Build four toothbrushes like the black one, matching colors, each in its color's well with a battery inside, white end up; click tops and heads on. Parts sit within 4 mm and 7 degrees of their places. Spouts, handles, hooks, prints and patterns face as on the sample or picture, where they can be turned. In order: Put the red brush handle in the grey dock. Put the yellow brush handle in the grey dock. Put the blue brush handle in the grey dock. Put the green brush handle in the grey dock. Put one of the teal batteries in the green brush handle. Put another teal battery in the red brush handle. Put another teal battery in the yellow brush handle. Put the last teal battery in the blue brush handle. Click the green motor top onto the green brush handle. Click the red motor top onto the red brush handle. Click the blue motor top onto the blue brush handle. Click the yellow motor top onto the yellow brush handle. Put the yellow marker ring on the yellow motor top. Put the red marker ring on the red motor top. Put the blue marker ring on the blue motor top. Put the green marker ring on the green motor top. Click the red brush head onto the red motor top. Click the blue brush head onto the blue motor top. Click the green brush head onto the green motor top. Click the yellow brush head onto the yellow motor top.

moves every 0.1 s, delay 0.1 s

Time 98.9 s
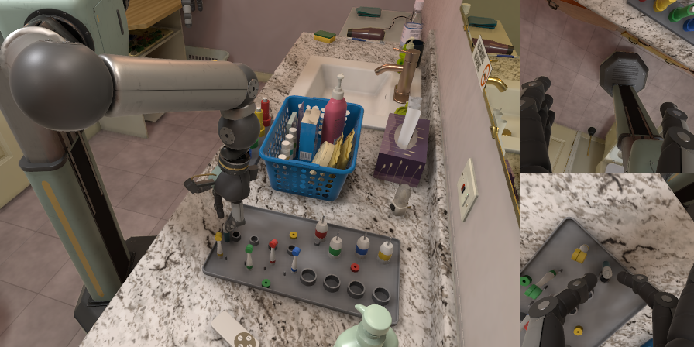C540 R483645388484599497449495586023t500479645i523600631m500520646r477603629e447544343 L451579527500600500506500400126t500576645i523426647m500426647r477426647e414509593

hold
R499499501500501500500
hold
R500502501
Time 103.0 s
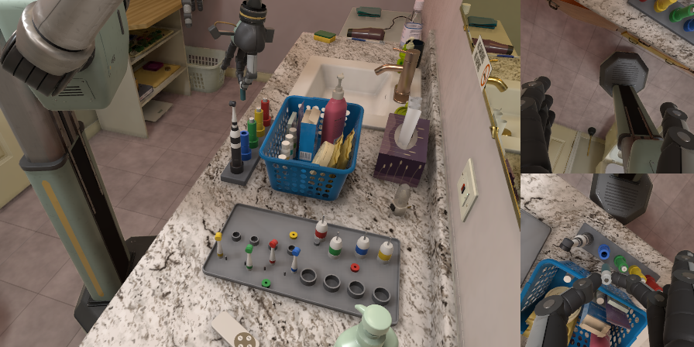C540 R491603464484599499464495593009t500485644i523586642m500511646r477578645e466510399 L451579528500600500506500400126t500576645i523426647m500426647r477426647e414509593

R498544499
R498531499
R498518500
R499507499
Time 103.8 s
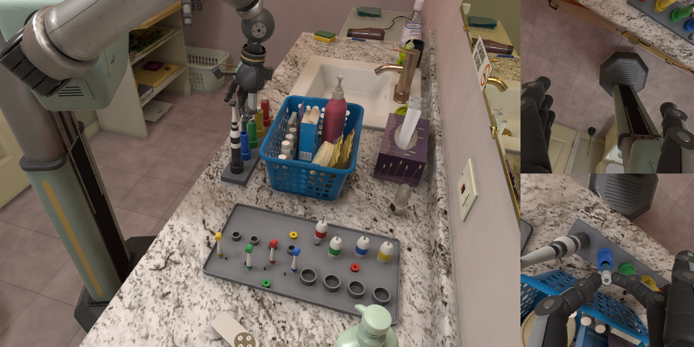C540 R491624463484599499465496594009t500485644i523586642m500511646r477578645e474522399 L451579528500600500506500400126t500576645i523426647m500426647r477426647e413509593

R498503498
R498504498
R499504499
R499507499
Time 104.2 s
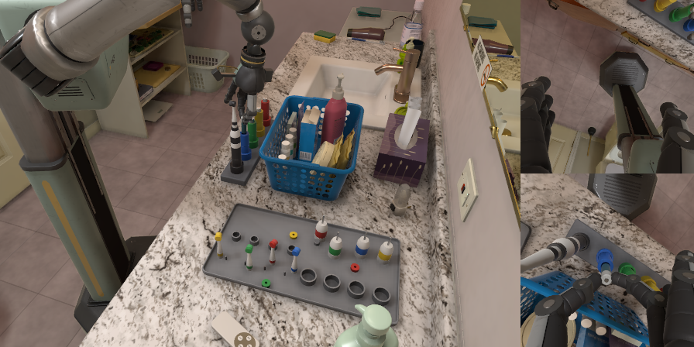C540 R491625463484599500466495594009t500485644i523586642m500511646r477578645e475523398 L451579528500600500506500400126t500576645i523426647m500426647r477426647e414509593

R498510499
R498512499
R499513499
R499512499
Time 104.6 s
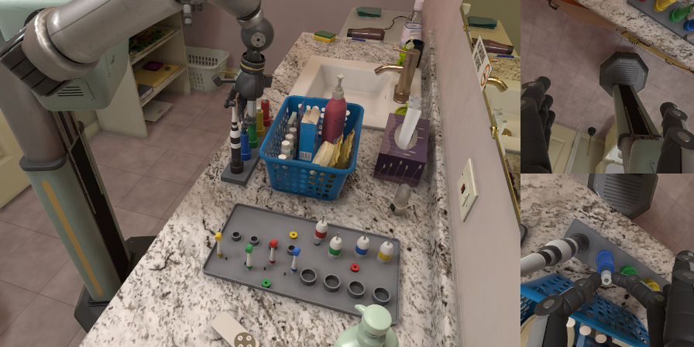C540 R491629463484599500466495594009t500485644i523586642m500511646r477578645e476525399 L451579528500600500506500400126t500576645i523426647m500426647r477426647e414509593

R499511499
R499506499
hold
hold
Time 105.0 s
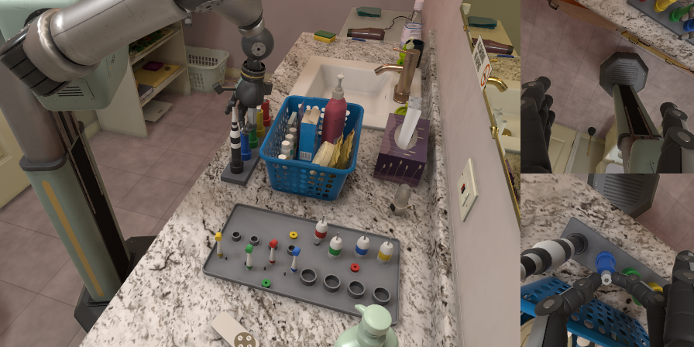C540 R491634463484599500466495594009t500485644i523586642m500511646r477578645e478528399 L451579528500600500506500400126t500576645i523426647m500426647r477426647e414509593

R499500499t500507497i500502499m500490496
Rt500502499i500501500m500497499
Rt500499500m500501500
Ri500499500
Rt500499500
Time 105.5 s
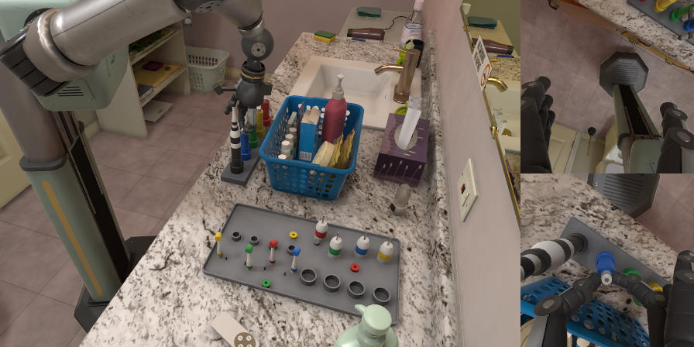C540 R491634463484599500466495594011t500484644i523586642m500513646r477578645e478528399 L451579528500600500506500400126t500576645i523426647m500426647r477426647e414509593

Rt500499500m500500499
Rt500497500i500504497m500503500r500502499
Rt500495500m500505500
R499498499t500496500i500507496r500504498
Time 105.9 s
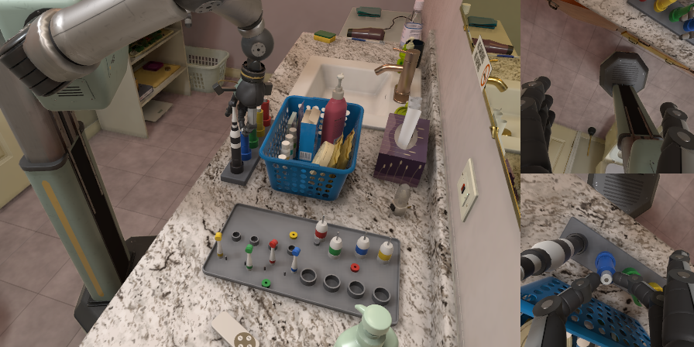C540 R491634463484599500466495594014t500483644i523581645m500514646r477578645e478528399 L451579528500600500506500400126t500576645i523426647m500426647r477426647e414509593

R499496499i500509495m500503500r500512493
R499490499i500513491m500502500r500514492
R499481499500499500500i500515489r500513492e493487500
R500465499501497499500i500513490r500511493e488478498
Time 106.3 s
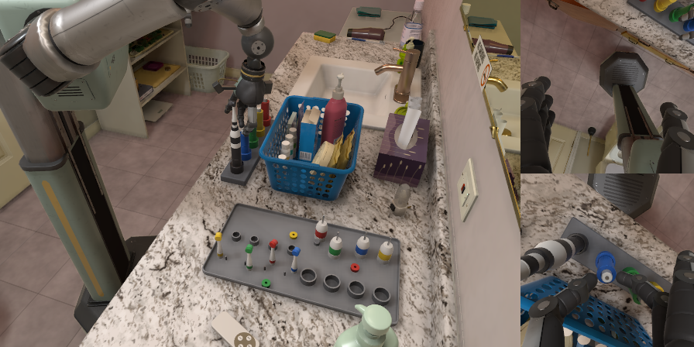C540 R491632463484599500466495594022t500479644i523588641m500518646r477588639e477527399 L451579528500600500506500400126t500576645i523426647m500426647r477426647e414509593

R502453498501495499500t500498500m500503500r500509493e484473496
R509453492501494499500t500494500m500506500r500507495e483475495
R518461485501494499500i500504496e485481496
R530475478501493499500r500503497e490488496
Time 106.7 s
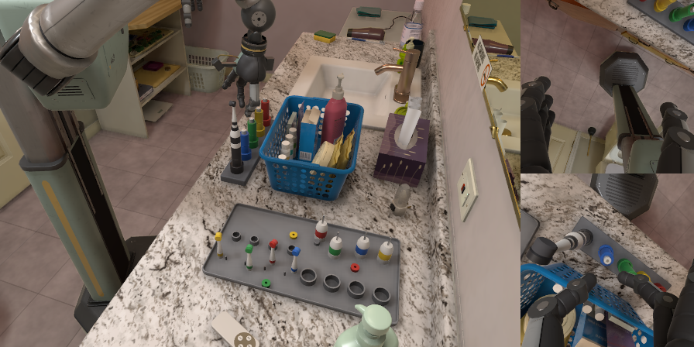C540 R493615462486599500460494591027t500477645i523599632m500521646r477600632e471517397 L451579528500600500506500400126t500576645i523426647m500426647r477426647e414509594

R539488470502492499500i500504496e495495497
R543499461502491499500i500502498
R543504453502489498500e504509488
R537506447502488497500e504511483
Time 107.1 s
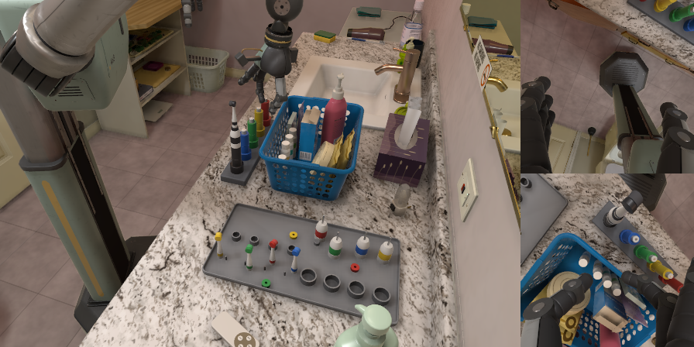C540 R509609449487599501449492586034t500473645i523599633m500525646r477602629e467514394 L451579528500600500507500400126t500576645i523426647m500426647r477426647e414509593

R533507442501487497500e503513480
R529506440501487497500i500503498e501513480
R526507440501487497500e500512482
R525507439501487497500i500504496e501514482
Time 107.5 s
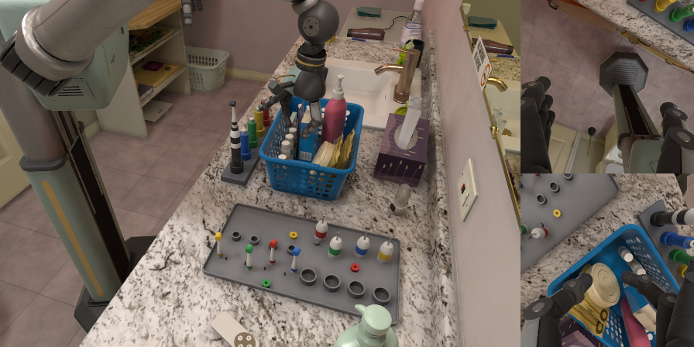C540 R524611425490599502434492575034t500473645i523598633m500525646r477603629e468519385 L451579527500600500506500400126t500576645i523426647m500426647r477426647e414509594

R524506438501488497500i500503497
R524507439501488498500e504517488
R523510441501489498500e508521492
R519518448500491498500e510525493
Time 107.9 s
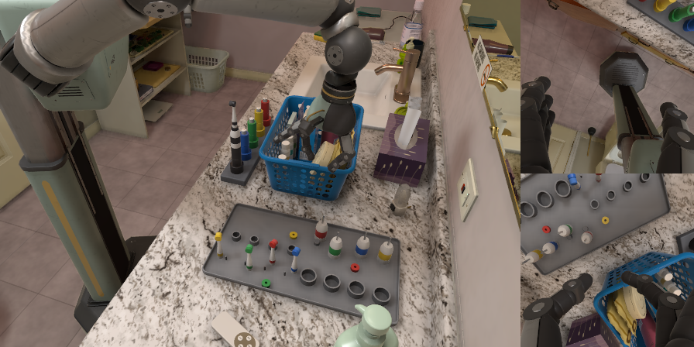C540 R536615399493600502421493561034t500473645i523602630m500525646r477603629e468525378 L451579527500600500506500400126t500576645i523426647m500426647r477426647e413509594

R515527458500492498500e510527494
R510538472500493498500e510531493
R505542485500495498500e509533492
R501536494500497499500e506529493
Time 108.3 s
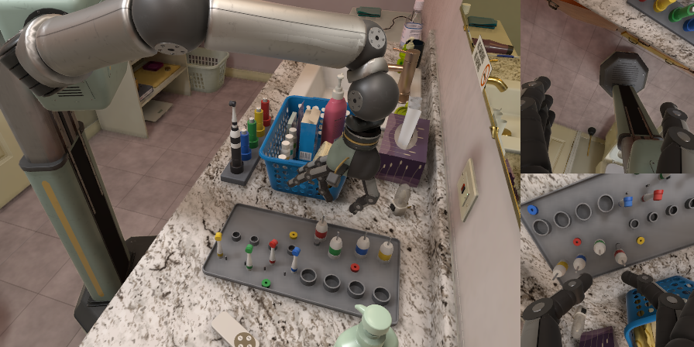C540 R543626380495600503414494551034t500473645i523602629m500525646r477603629e472536374 L451579527500600500506500400126t500576645i523426647m500426647r477426647e413509594

R499524499e505519498
R498511501
hold
hold
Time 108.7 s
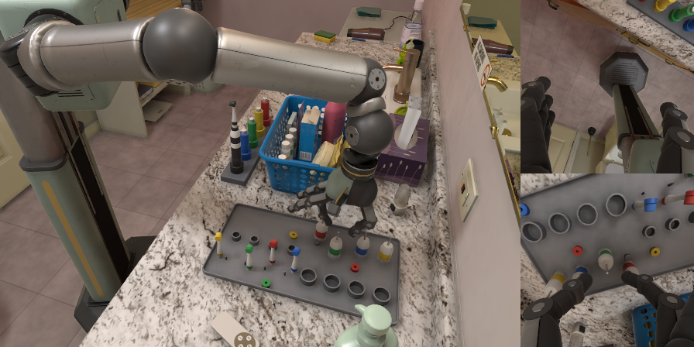C540 R543638378495600503413494549034t500473645i523602629m500525646r477603629e474545372 L451579527500600500506500400126t500576645i523426647m500426647r477426647e413509594

hold
hold
hold
R499499501
R499499502
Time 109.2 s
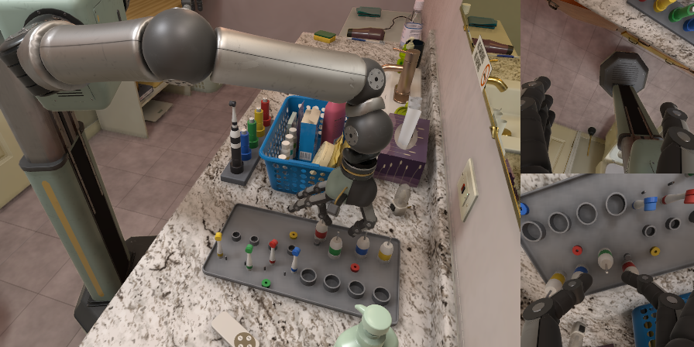C540 R543638378495600503413495549034t500473645i523602629m500525646r477603629e474545372 L451579527500600500506500400126t500576645i523426647m500426647r477426647e413509594

hold
hold
hold
R498506500
R498514500
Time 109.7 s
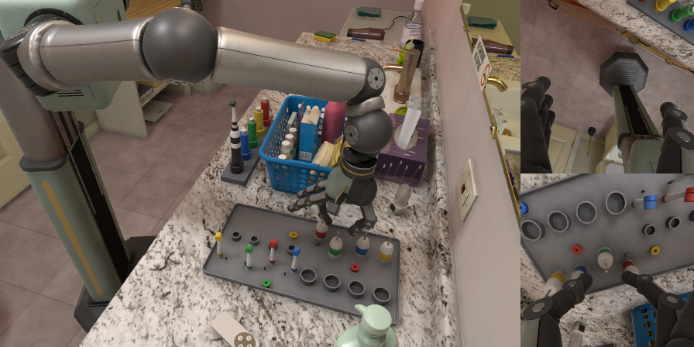C540 R544638379495600503413495549034t500473645i523602629m500525646r477603629e474545372 L451579527500600500506500400126t500576645i523426647m500426647r477426647e413509594

R498521500
R499524500499499499500e503519498
R499522500e503519498
R498516500t500501500m500499500
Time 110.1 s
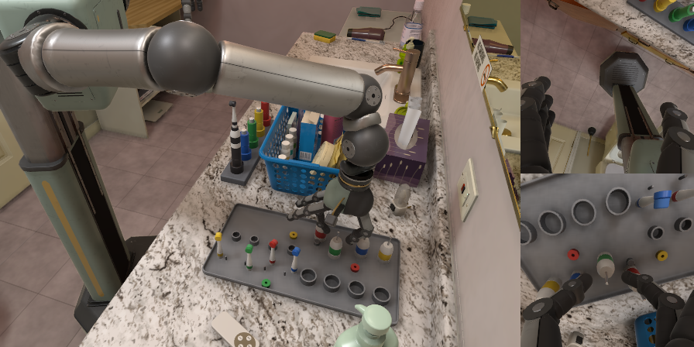C540 R544646379496600502413495548034t500473645i523602629m500525646r477603629e475550371 L451579527500600500506500400126t500576645i523426647m500426647r477426647e413509594

R499508500t500504500m500496500
hold
Rt500504500m500496500
Rt500504500m500496500
